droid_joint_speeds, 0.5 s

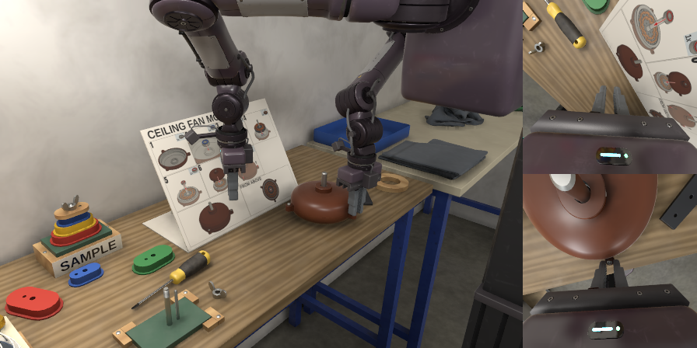R joints 69 21 -118 106 -60 -29 1, 287 -60 51, 0 0 -100, -17 -99 0, 13. L joints 91 41 -123 98 -58 -4 20, 453 208 132, 0 -1 -100, 81 -59 1, 13. Torso joints 924. Base. Camera -215 796 577, 64 -65 -41, -71 -70 1

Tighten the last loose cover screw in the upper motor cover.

[0.13, -0.06, -0.16, 0.02, 0.13, 0.08, -0.81, 0.98, 0.00, 0.00, 0.00, 0.00, 0.00, 0.00, 0.00, 0.88, 0.000, 0.000, 0.000, 0.000]
